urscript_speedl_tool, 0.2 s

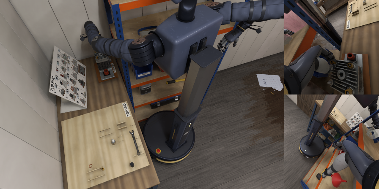R 569 893 964, 0 100 0, -88 0 -47, 96, tips 15 -12 123, 21 106 124, 4 106 125, -13 107 122, -28 104 102. L -310 951 998, 0 100 0, -82 0 58, 3, tips 14 -36 124, 24 -54 126, 6 -54 124, -10 -43 56, -22 -41 51. Base. Camera 1135, -3 83 55, 100 4 0

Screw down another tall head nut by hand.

speedl(in_tool([0.000, 0.000, 0.000, 0.00, 0.00, 0.00]), a=5) # right
rq_move(0) # right
set_thumb([0.000, 0.000, 0.000]) # right
set_index([0.000, 0.000, 0.000]) # right
set_middle([0.000, 0.000, 0.000]) # right
set_ring([0.000, 0.000, 0.000]) # right
set_little([0.000, 0.000, 0.000]) # right
speedl(in_tool([-0.003, -0.002, 0.000, 0.00, -0.01, -0.06]), a=5) # left
rq_move(255) # left
set_thumb([-0.012, 0.067, 0.022]) # left
set_index([0.012, -0.047, 0.019]) # left
set_middle([-0.007, -0.012, 0.005]) # left
set_ring([0.000, 0.007, 0.001]) # left
set_little([0.000, 0.000, 0.000]) # left
set_base([0.000, 0.000, 0.00])
